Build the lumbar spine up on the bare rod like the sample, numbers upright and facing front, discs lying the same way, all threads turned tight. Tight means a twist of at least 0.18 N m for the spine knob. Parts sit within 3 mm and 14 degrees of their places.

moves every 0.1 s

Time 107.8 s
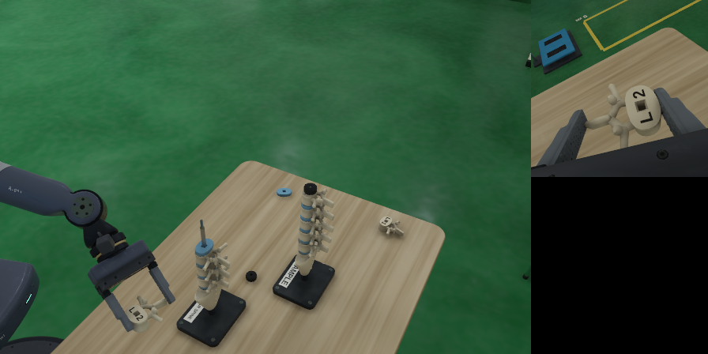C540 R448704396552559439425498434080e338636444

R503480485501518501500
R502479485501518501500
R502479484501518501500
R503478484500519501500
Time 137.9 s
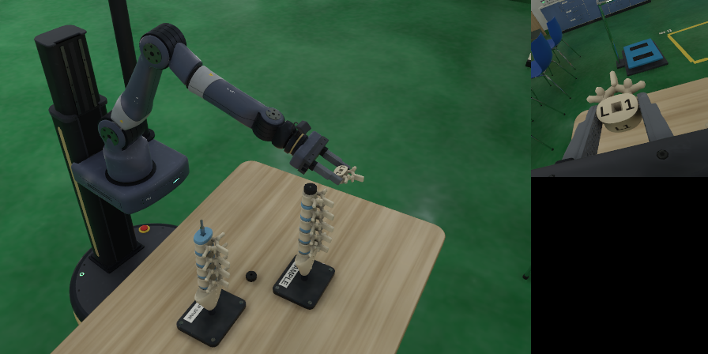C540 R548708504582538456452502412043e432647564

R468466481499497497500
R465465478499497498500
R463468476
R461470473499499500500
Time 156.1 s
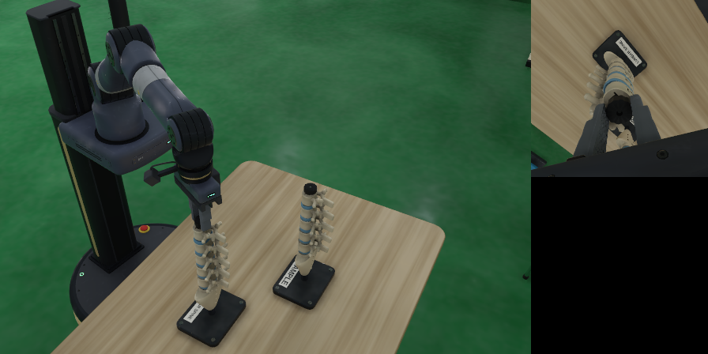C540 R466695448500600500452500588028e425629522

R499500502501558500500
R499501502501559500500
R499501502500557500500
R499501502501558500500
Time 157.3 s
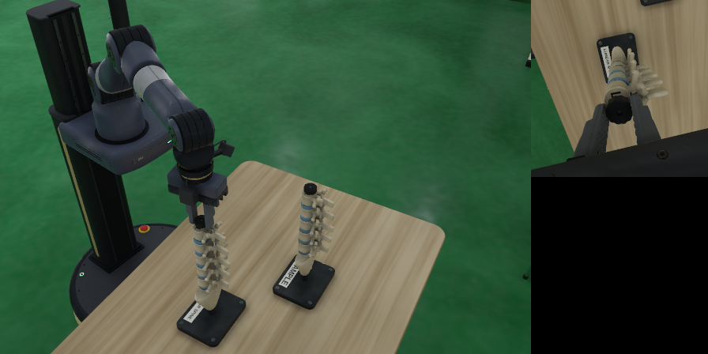C540 R466695448499600500586501449028e425630522

R499501501500559499500
R499501501500558499500
R499501501500558499500
R499501501500557499500
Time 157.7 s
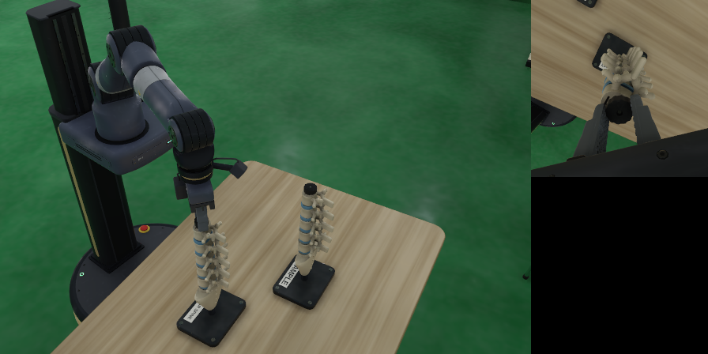C540 R466695448499600501515501401028e425630522

R499501501500558499500
R499501501500556500500
R499501501500549500500
R499501501500537500500
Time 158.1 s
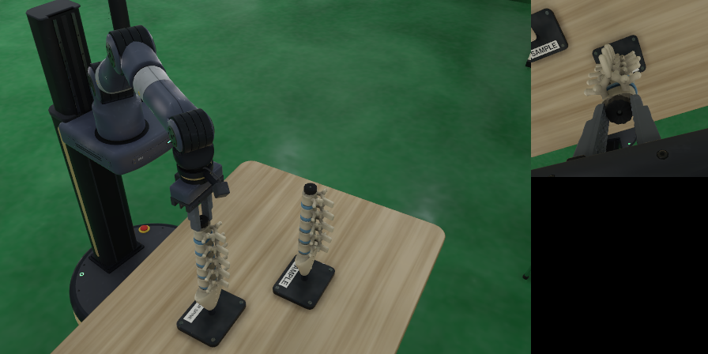C540 R466695448499600501439500421028e425630522

R499501501500521500500
R499501501500507500500
hold
hold
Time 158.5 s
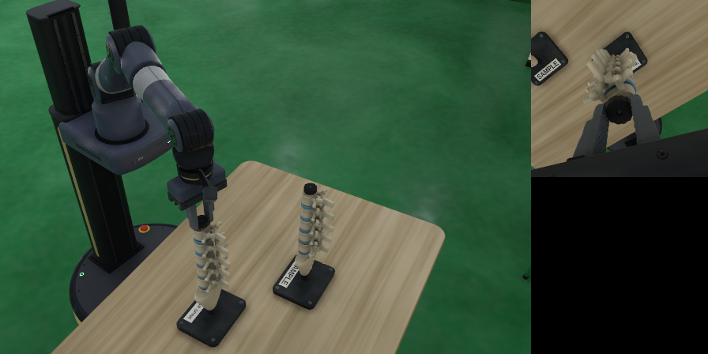C540 R466695448499600501424500434028e425630522

R499501501500499500510
hold
hold
hold
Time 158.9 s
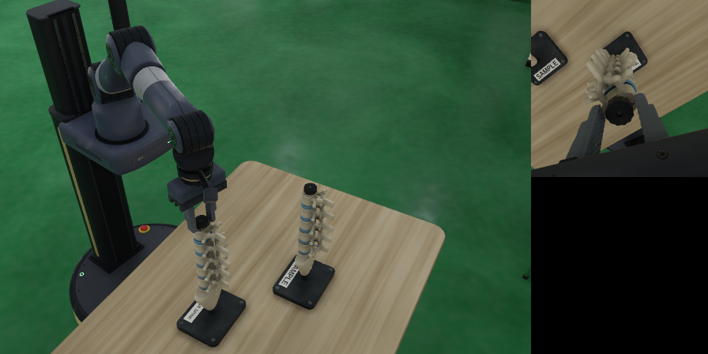C540 R466696448499600501425500434038e425630522

R499498501500498500500
R499496501500486500500
R499494501500472500500
R499495501500459500500
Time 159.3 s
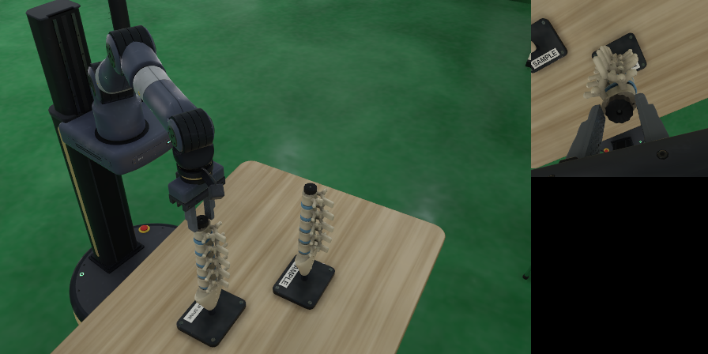C540 R466695448499600501440500420038e425630522

R500497501500450500500
R500499501500447499500
R499499501500445499500
R498499501499445500500
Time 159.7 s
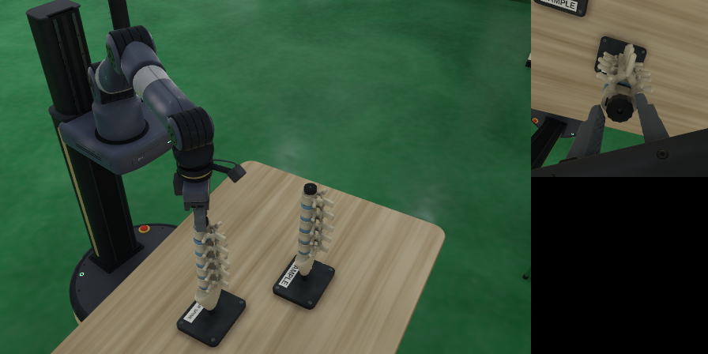C540 R466694448500600501515501401038e425630522

R499499501499446500500
R500499501500446500500
R499499501500445500500
R499499501500445500500
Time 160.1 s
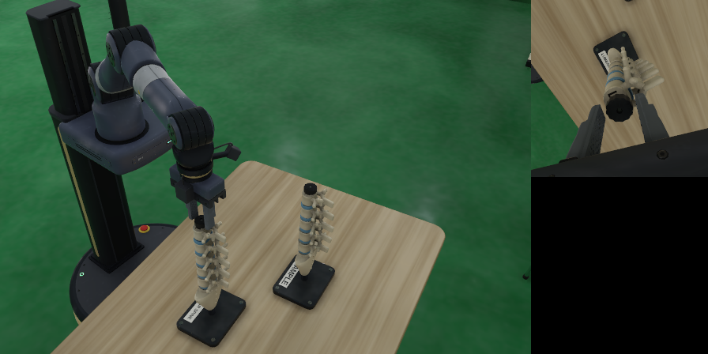C540 R466694448500600501582501443038e425629522

R499499501500445500500
R499499501500445500500
R499499501500446500500
R499499501500446500500
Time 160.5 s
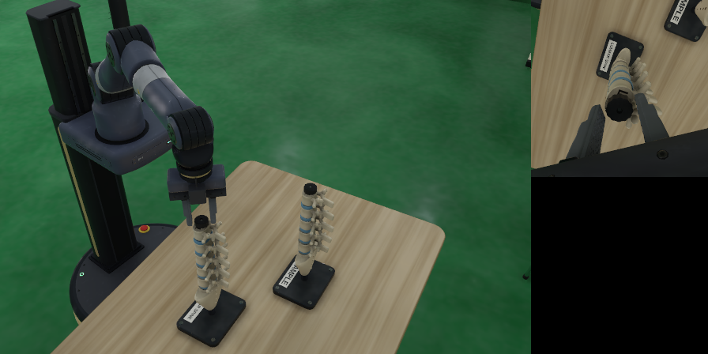C540 R466694448500600501598500522038e425629522

R499499501500445500500
R499499501500445500500
R499499501500445500500
R499499501499446500500
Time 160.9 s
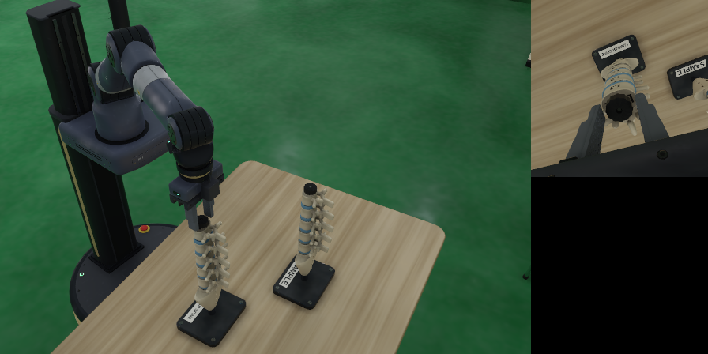C540 R466694448499600501550499587038e425630522

R499498501499445500500
R499498501500445500500
R500499501500446500500
R499499501500446500500
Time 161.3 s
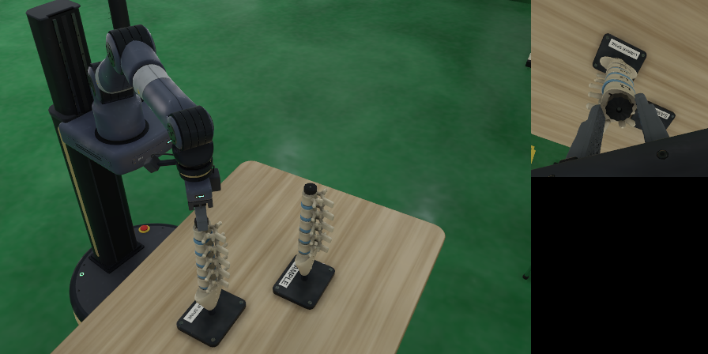C540 R466694448499600501469499595038e425630522

R499499501500446500500
R499499501500445500500
R499499501500445500500
R499500501499445500500
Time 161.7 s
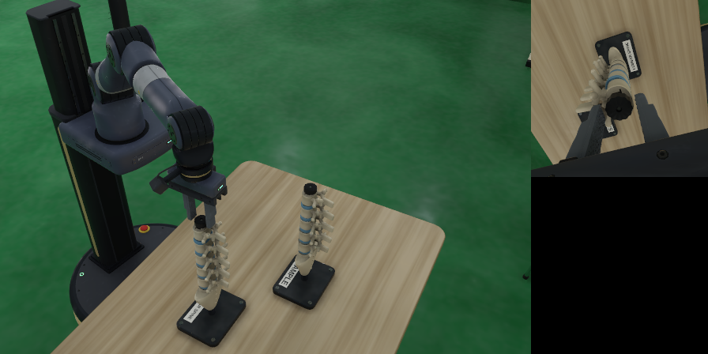C540 R466694448499600501409499542038e425630522

R499501501499447500500
R499501501500455500500
R500501501500465500484
R499500501500480500500
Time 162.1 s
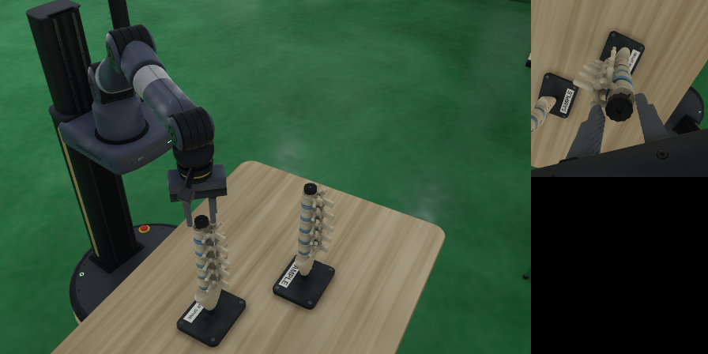C540 R466694448499600501403499476034e425630522

R499499501
hold
R499499501500503499500
R499499501500514499500
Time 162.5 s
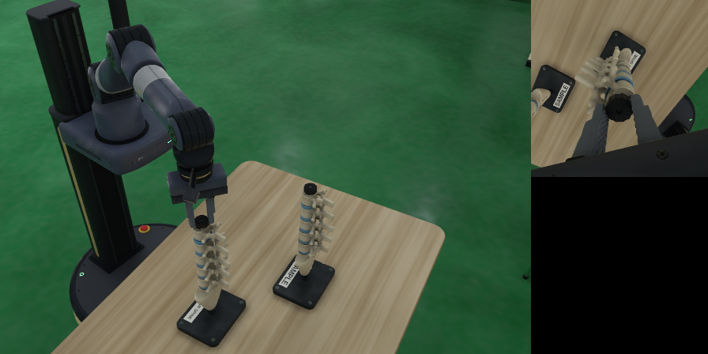C540 R466695448499600501404499472029e425629522

R499499501500528500500
R499499501500541500500
R499499501500550500500
R499499501500553500500
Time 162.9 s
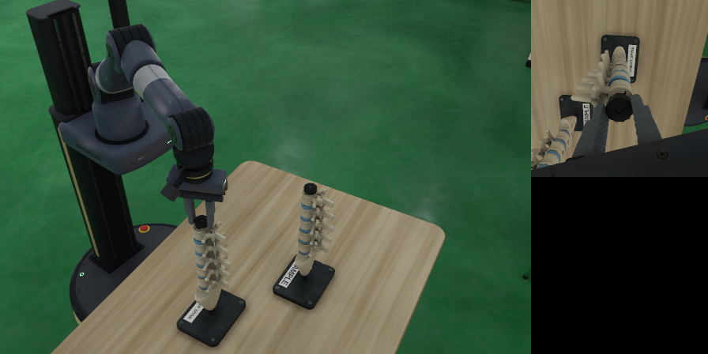C540 R466695448499600501404499528029e425629522

R499499501500554500500
R499499501500555500500
R499499501500555500500
R499499501500555500500
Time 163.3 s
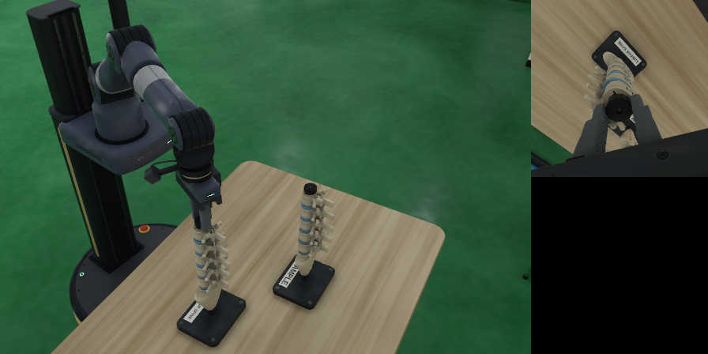C540 R466695448499600501456499590029e425630522

R499499501500554500500
R498499501500554499500
R498499501500555499500
R498499502500555500500
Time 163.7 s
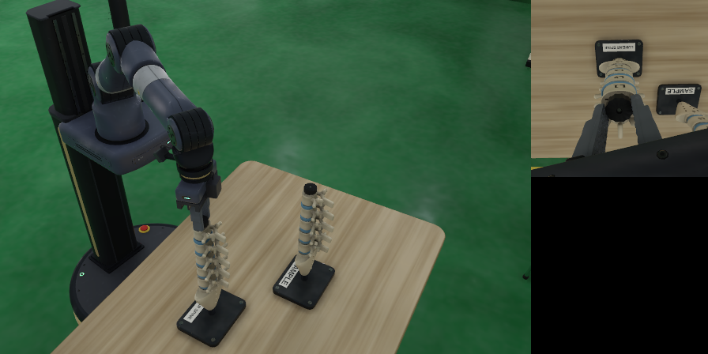C540 R466695448500600500535500594029e425629522

R498499502500555501500
R499499502501555500500
R499499502501554500500
R499499502501555500500
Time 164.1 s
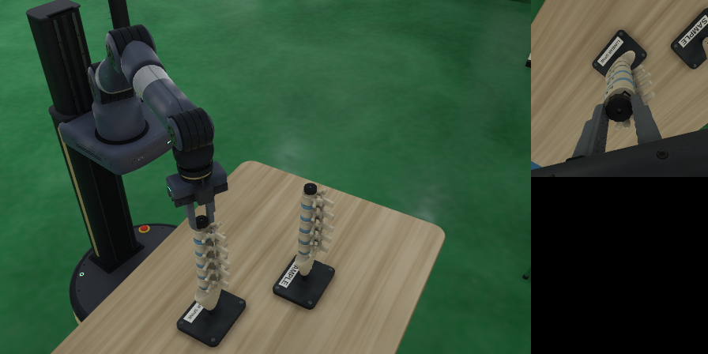C540 R466695448499600500593500537029e425629522

R499499502500555500500
R499499502500554500500
R499499502500554500500
R499499502500555500500
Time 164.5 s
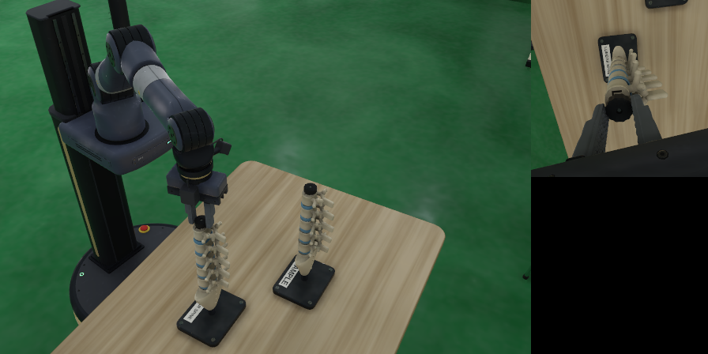C540 R466695448499600500590501457029e425629522

R499499502500554499500
R500499502500554499500
R500499502500555499500
R500499502500555500500
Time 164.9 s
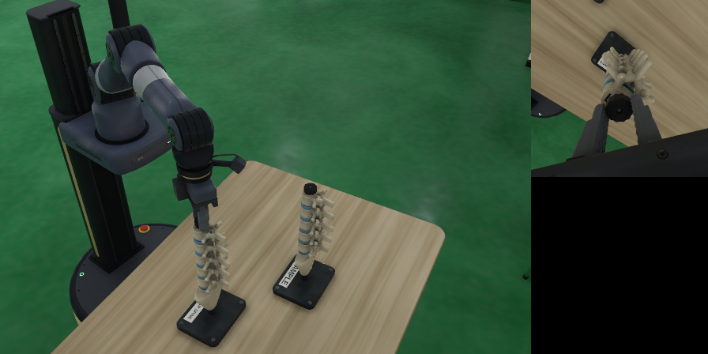C540 R466695448499600500530501405029e425629522

R500499502500555500500
R500499502500555499500
R500499501500553499500
R500499501500545500500
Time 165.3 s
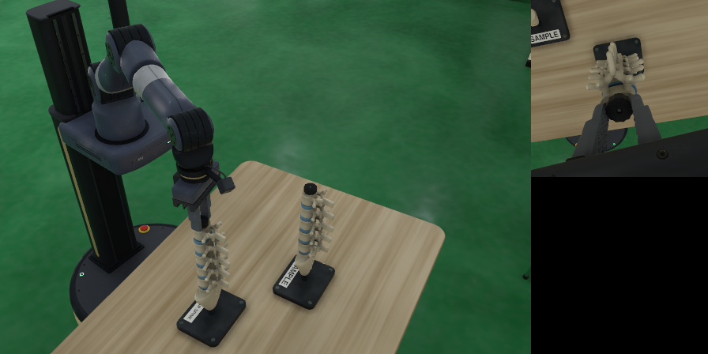C540 R466695448499600500451500413029e425629522

R500499501500535500500
R500499501500520500500
hold
hold
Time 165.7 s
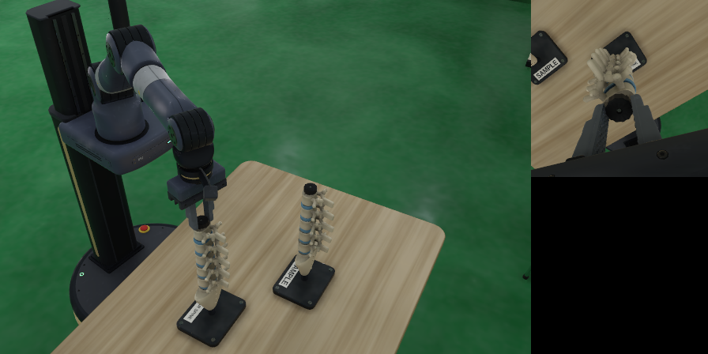C540 R466695448499600501425500434029e425630522

R500499501500500499510
R500499501500500499509
hold
hold
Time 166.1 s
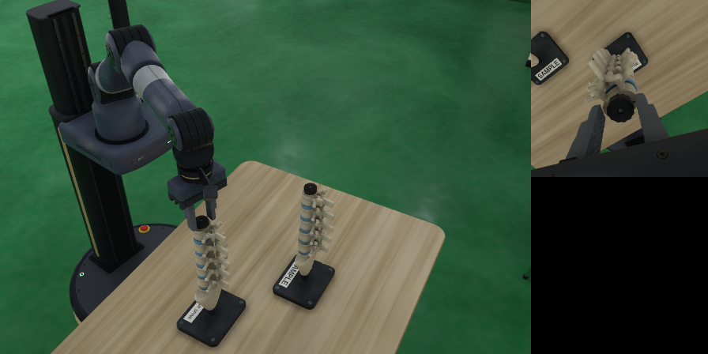C540 R466695448500600501425500434038e425629522

R498499501500498500500
R499497501500486500500
R499496501500472500500
R499497501500459500500
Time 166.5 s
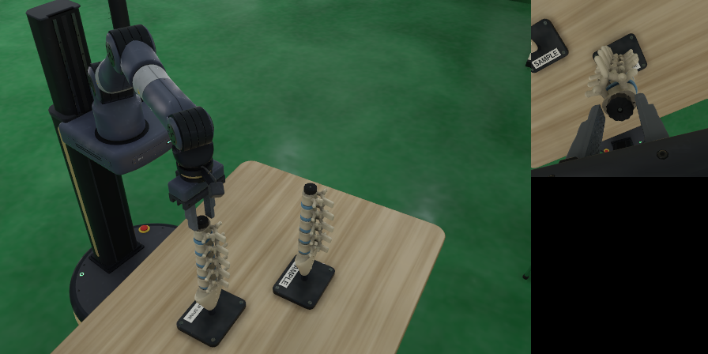C540 R466694448500600501441501419038e425629522

R499498501500450500500
R499499501500446500500
R499499501499445500500
R499499501499446500500
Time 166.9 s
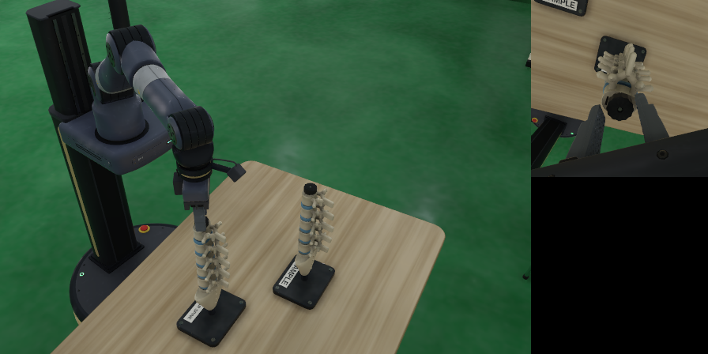C540 R466694448499600501515501401038e425629522

R499499501500446500500
R499499501500445500500
R499499501500446500500
R499499501500445500500
